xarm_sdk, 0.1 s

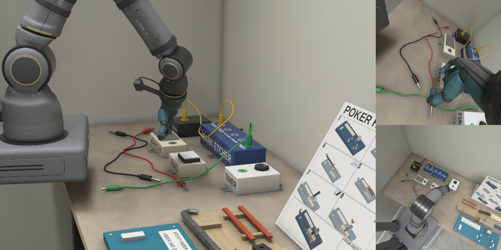R 353 76 105, -21 -19 -96, 23 94 -24, 27, tips 12 12 90, 13 67 91, 5 36 62. Base. Camera 222 -1377 558, 13 95 -27, 99 -13 1
arm.set_servo_cartesian([352.7, 76.3, 104.6, -166.1, -8.9, 164.0])
arm.set_gripper_position(287)
arm.move_thumb(12.4, 12.0, 90.4)
arm.move_index(13.3, 67.3, 91.4)
arm.move_middle(5.4, 36.2, 61.9)
base.move(0.0, 0.0, 0.0)

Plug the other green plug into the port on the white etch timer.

arm.set_servo_cartesian([300.7, 46.2, 74.5, -171.5, -24.1, 175.2])
arm.set_gripper_position(289)
arm.move_thumb(12.4, 11.9, 90.3)
arm.move_index(13.1, 67.4, 90.9)
arm.move_middle(5.4, 36.2, 62.0)
base.move(0.2, -0.2, 0.0)
